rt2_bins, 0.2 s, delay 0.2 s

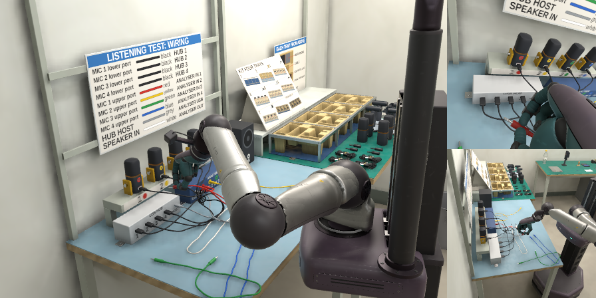R 503 -31 194, 22 17 -96, 64 -77 1, 0, tips 18 36 106, 19 54 108, 7 45 62, -11 43 56, -22 42 51. Base. Camera 62 1009 729, 26 -90 -35, -96 -27 -4

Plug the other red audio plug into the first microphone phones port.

0 128 128 128 126 101 133 255 128 128 128 128 128 128 128 128 128 128 128 128 128 128 128 128 128 128
